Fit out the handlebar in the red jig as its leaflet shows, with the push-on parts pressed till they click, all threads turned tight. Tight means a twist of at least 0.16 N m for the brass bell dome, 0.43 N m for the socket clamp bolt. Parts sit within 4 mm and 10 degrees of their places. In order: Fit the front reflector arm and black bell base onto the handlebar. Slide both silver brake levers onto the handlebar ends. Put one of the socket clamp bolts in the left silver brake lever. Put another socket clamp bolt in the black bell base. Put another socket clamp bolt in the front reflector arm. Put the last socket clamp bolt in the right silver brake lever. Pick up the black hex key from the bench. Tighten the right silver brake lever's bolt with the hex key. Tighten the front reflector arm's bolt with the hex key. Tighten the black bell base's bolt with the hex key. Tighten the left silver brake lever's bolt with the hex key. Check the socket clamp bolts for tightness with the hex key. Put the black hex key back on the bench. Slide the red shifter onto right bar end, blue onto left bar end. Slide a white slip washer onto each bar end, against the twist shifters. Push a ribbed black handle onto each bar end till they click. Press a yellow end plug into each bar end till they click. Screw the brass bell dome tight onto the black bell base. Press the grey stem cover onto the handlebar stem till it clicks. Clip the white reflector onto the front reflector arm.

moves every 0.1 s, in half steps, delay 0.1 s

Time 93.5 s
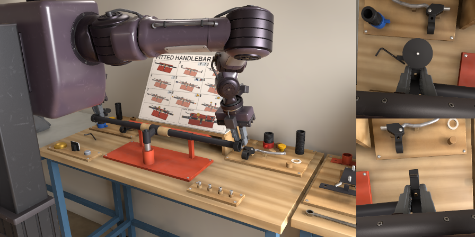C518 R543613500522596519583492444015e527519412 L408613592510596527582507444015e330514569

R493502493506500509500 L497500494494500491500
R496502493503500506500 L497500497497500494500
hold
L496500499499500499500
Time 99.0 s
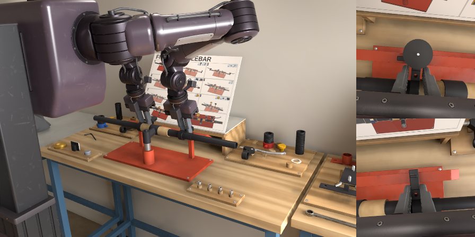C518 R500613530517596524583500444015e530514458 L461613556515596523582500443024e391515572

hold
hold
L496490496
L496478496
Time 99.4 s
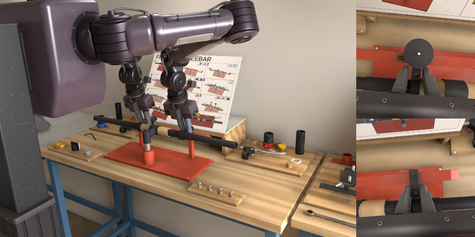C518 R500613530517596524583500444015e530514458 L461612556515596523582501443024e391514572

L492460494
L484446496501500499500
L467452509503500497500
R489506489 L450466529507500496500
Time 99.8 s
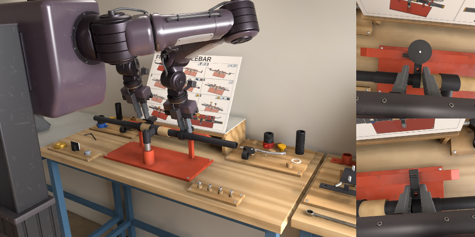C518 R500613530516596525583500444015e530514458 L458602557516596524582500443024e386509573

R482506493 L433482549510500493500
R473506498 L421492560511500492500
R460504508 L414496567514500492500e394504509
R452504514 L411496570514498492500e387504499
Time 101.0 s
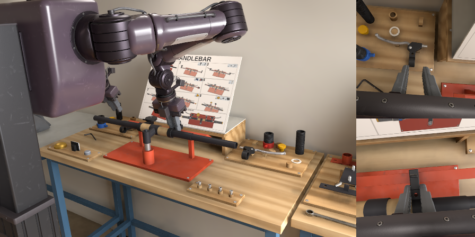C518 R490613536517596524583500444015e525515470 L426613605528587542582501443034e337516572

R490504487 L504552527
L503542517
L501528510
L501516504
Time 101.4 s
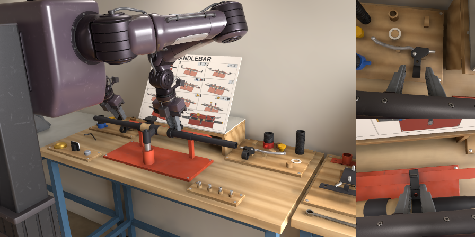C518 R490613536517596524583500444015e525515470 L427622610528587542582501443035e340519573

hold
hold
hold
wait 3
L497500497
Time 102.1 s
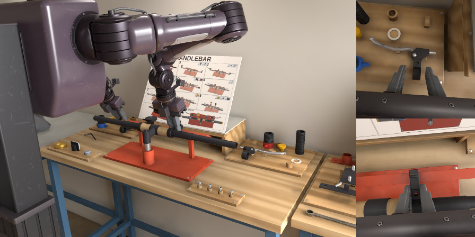C518 R490613536517596524583500444015e525515470 L428623611528586542582500443035e341520574

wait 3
R499498496500500500500
hold
hold
R497500494
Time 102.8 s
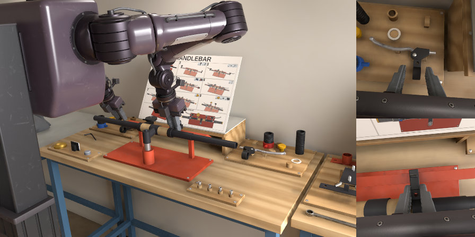C518 R490613536517595525583500444015e525515470 L428623611528586542582500443035e341520574

R500500497500500500500
hold
hold
hold
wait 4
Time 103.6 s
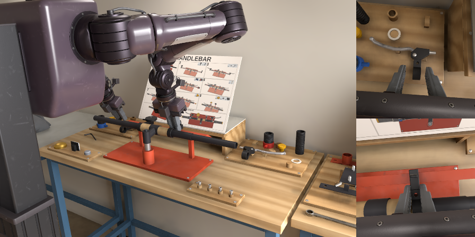C518 R490613536517595525583500444015e526515470 L428623611528586542582500443035e341520574

hold
R500500497500500500510
R500500497500500500509
hold
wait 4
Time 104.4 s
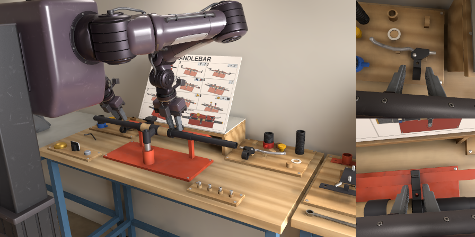C518 R490613537517595525583500444024e526515470 L428623611528586542582500443035e341520574

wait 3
R500500494
R504500493497500503500
R504500493496500501500
hold
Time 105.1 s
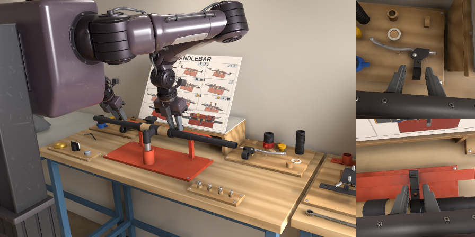C518 R491613536516596523583500444024e526515469 L428623611528586542582500443035e341520574

hold
R494494491
R489482486
R489462483
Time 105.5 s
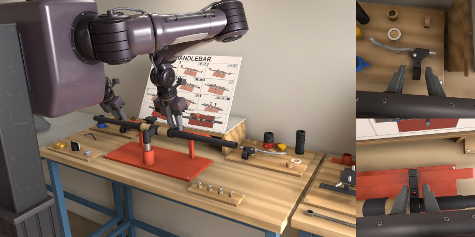C518 R490611535516596523583499444024e526514469 L428623611528586542582500443035e341520574

R499448482
R522454476504500499500
R547468468507500496500
R573484457510500493500
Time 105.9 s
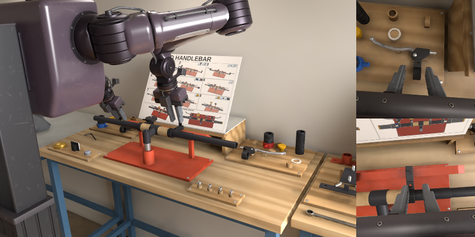C518 R495601531518595526583500444024e529510459 L428623611529586542582500443035e341520574

R590492452511500492500
R595496449511500492500e513514393
R598498449513500490500e501516387
R601498452514500492500
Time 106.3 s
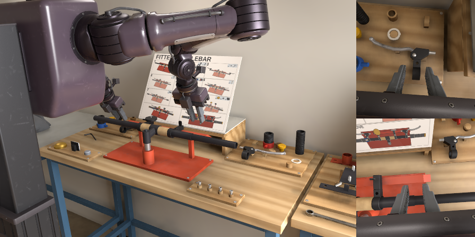C518 R516599520524591535583500444024e531513430 L428623611528586542582501443035e341520574

R600502456511500492500
R599518479510502493500
R595538503506502494512
R582554524
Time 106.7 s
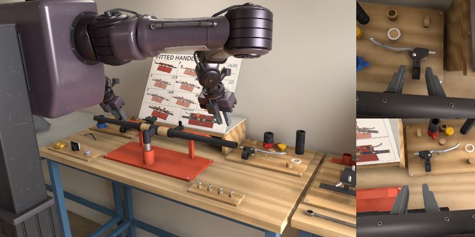C518 R537603516528587541583500444024e528519413 L428623610528586542582501443035e341520574

R566562536501500499500
R549564533e524502591
R535560524
R524550516
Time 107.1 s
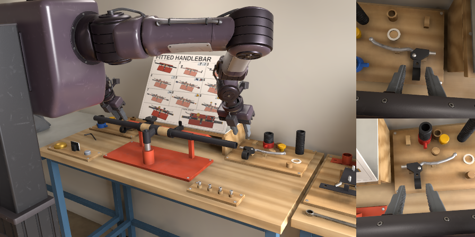C518 R550617523529587541582499443036e530519423 L428623611528586542582501443035e341520574

R513542510
R507530504
R504518501
R501508501
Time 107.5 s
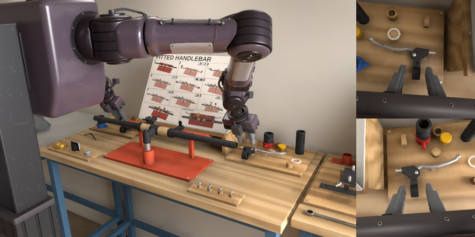C518 R553624525529586541582500443036e531521428 L428623611528586542582501443035e341520574

hold
hold
hold
R499508499 L500508500
R500516503 L503516503
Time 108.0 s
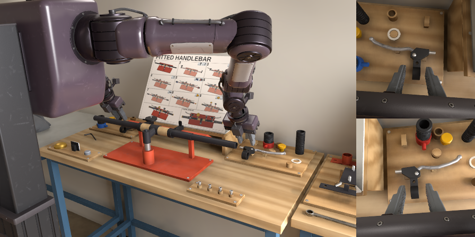C518 R553624525529586541583500444036e531522429 L428623611528586542582501443035e342520574

R504528510 L507530510
R507536516 L510540513
R505538514 L510540513
R504530510 L506532509499500499500
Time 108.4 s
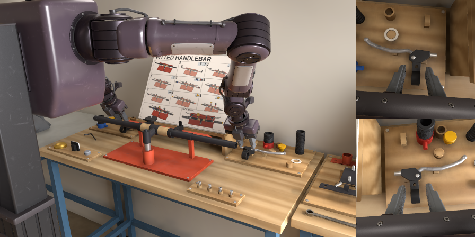C518 R555631528529587541583500444036e532524435 L431630613528587541582501443035e347524575

R501520504500498500500 L503522503
R500512500 L500512500500500500500
R499506499500500500500 L497506500
hold
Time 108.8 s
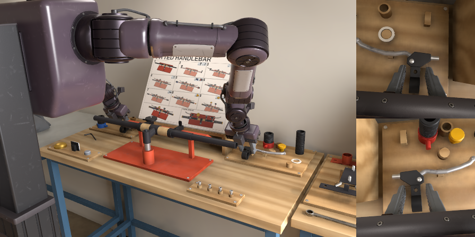C518 R555634530528587541583500444036e532526438 L432634615529587541582500443035e349526576

hold
R499500496500500500464 L497502497500500500465
hold
hold
L496500499
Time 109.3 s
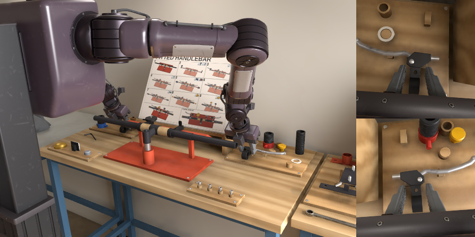C518 R555635530528587541583500444036e532526438 L432635615529587541582500443031e349526576

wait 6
L496502499
hold
hold
R499490496 L496490499
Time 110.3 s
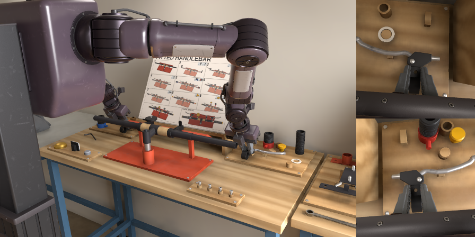C518 R555635530528587541583500444018e532526438 L432635615529587541582500443017e349526576

R499474496 L496476499
R500452492e501482518 L494452497
R497436483499500499500 L485436493501500501500
R498432458497500494500 L461434483506500506500
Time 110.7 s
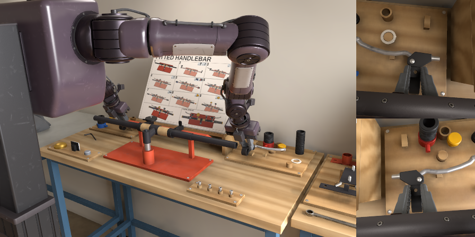C518 R555629530528587541583500444018e532523435 L432629615529587541582500443017e347523575

R497440431496500490500 L435440471508500509500
R495446409493500487500 L420444461508500511500
R493452401493500487500 L413452454508498511500
R483466408494500489500 L423468450507498510500
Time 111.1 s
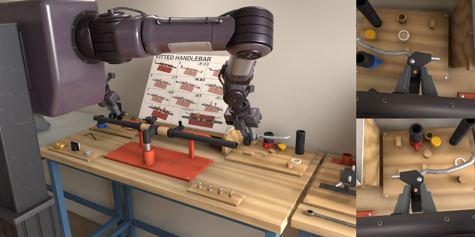C518 R555615517533586539583493444018e529519418 L420615609524586545582507443017e334517571

R471480422496500493500 L438482445504500507500
R468492442 L458494449504500504500
R468500459499500499500 L471500456
R473504473 L482504467
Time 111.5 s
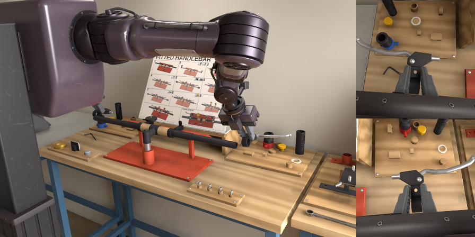C518 R548609500538585536582487445018e520522399 L407609597520585549582514444017e320518563

R483504483 L490504479
L494504489
R497502494
hold
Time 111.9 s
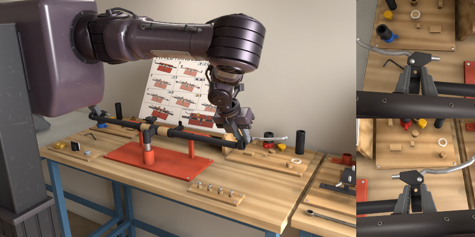C518 R546610497538585536582486445018e519522397 L405610593519585549582514444017e319518563

hold
R494500497 L497500497
R493500498 L500502494
R492502500 L503502492
R490502501 L503502492
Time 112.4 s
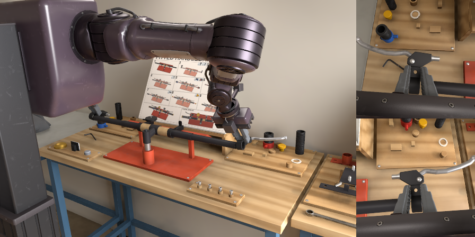C518 R545610498539585536582486445018e519522397 L406610593519585549582514444017e320518563

R492504500 L503502494
R494504497 L501504496499500499500
R496504496501500501500 L500504497
R496504496503500503500 L500504497
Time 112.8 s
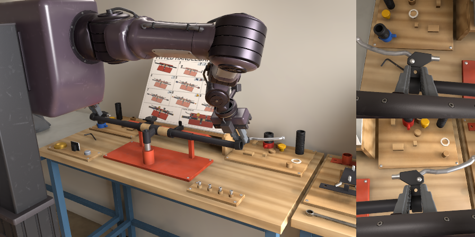C518 R543610498539585536582486445018e520522398 L407610592519585549582514444017e321518564

R494506497 L501504496499500496500
R494506497503500503500 L499504496
R497504497504500504500 L497504497497500494500
R497504497506500509500 L497504497494500491500
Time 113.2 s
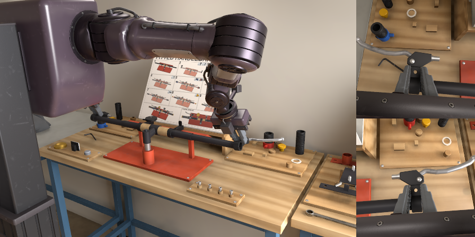C518 R543611499537585538582489444018e519522397 L407611592521585548582511444017e320519563

R497502497507500510500 L497504497493500490500
R497502497507500510500 L497502497493500490500
R499502496506500509500 L496502499494500491500
L496500499497500494500
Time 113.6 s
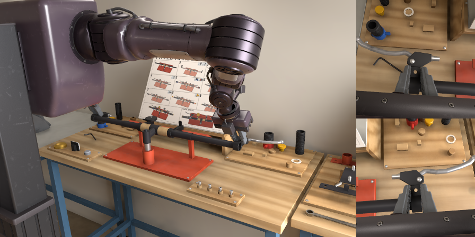C518 R543611499531586541583497444018e518522396 L408611591527586544582503443017e316519560

R499500496501500501500
hold
hold
R490500501 L506502492
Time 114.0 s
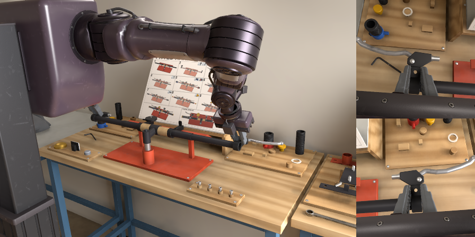C518 R543611499529586542583500444018e518522395 L408611591529586542582500443017e314520559

R477500508 L516502485
R460502519 L533502474
R444502532 L549502464
R434502539 L560502455
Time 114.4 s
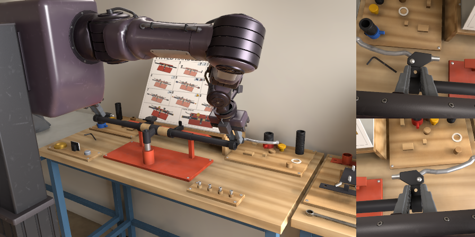C518 R537611503529586543583500444018e521522400 L414611587529586542582500443017e323519565

R429502542 L566500453
R429500542 L567500451e622500551
R430500540e540492618 L564500451e623500540
R437500536e531490615 L559500457e611504525
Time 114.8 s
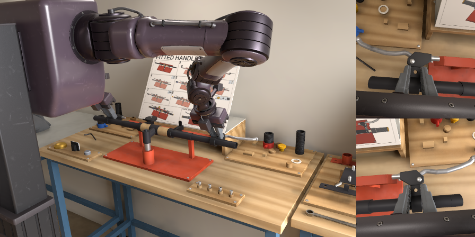C518 R522611513529586543583500444018e529521417 L428611577529586542582500443017e345519575

R447500529e521492605 L550500462e593506518
R459502521 L536500471
R469502514 L524500479
R477500508 L516500485
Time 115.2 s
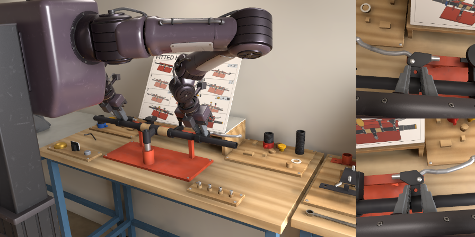C518 R512611520529586543583500444018e532520431 L438611571529586542582500443017e360520577

R484500504 L510500487
hold
hold
R496502496500500500510 L500502494500500500510
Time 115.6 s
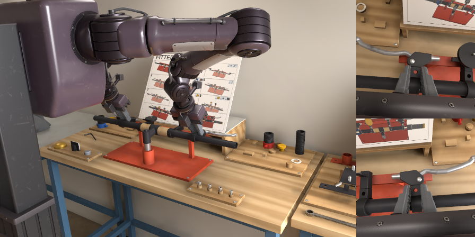C518 R510611521529586543583500444018e532520434 L440611569529586542582500443017e363520577

R496502496500500500509 L500502494500500500509
hold
hold
hold
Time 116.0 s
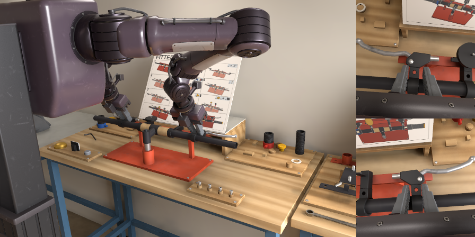C518 R509611521529586543583500444028e532520434 L441611569529586542582500443027e363520577

L496500496
hold
hold
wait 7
R497492497 L497490494
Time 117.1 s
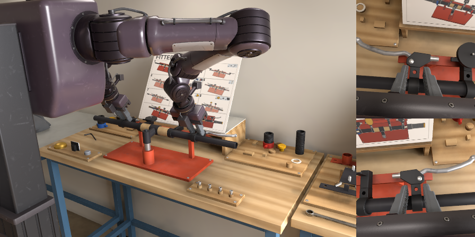C518 R509611521529586543583500444027e532520434 L441611569529586542582500443026e363520577

R497480497499500501500 L496476496496498501500
R499468493489500508500 L489464497483496511500
R499462484476500515500 L479458498472490517500
R496470465470500518500 L465468509470470510500e486468497
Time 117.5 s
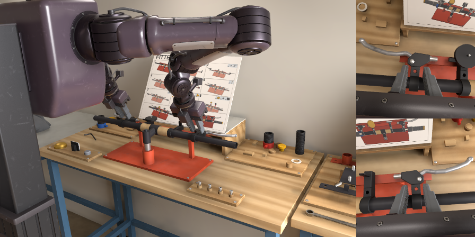C518 R509607521527588540583500444027e532518434 L440606569525589538583500444026e362517577

R494484442469500519500 L450486523479448501500e484470496
R491496416467500521500e499490493 L442496532483432497500e482476496
R489504399467500521500e499494482 L437500536484424496500e476484495
R489514391470500518500e497502477 L437500539486420494500
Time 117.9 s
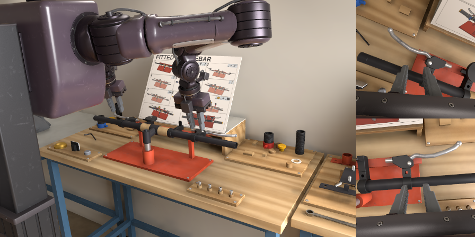C518 R508603506511598516583500444027e531514427 L429602575511596526599494484026e353509576

R490528392474500517496 L436502537486420494500
R497548411483500511500 L437502536486422494500e476504495
R501566429 L436502537486422494500e477498494
R502570448 L439500537485422493500e476500493
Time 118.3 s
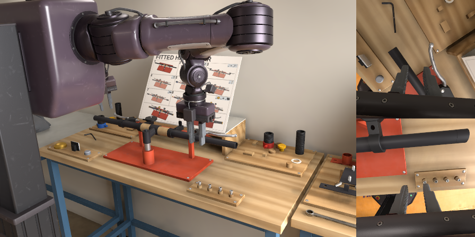C518 R507611486500600501583500444023e528519415 L415602584501598519589490544026e342509573

R502566465 L437502536485422493500
R500556477 L439500537486422494500
R500546483 L440502536484422496500
R500530489500500500500 L447504532487422496500e504500501
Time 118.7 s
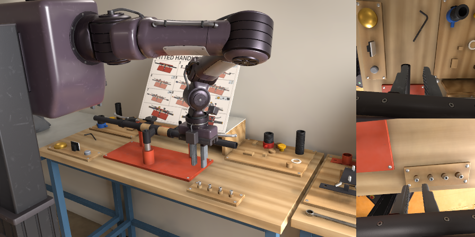C518 R507623480500600500583500444023e528521413 L404602592499600509554493584026e333511570

R497518491 L459508526490420496500e514492506
R499508493 L473510518493420498500
R500504494 L484516510496420501500
L493518507497420503500
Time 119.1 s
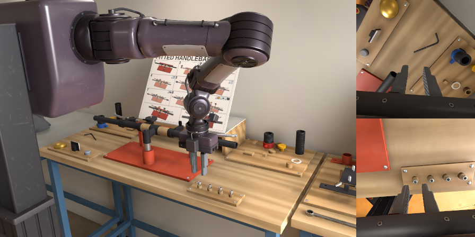C518 R507627479500600500583500444023e528522413 L395604599499600499488501599026e328512568

L494520506497420503500
L496520504497420503500
L496520504497420503500e546508522
L494518506497420503500e542506520
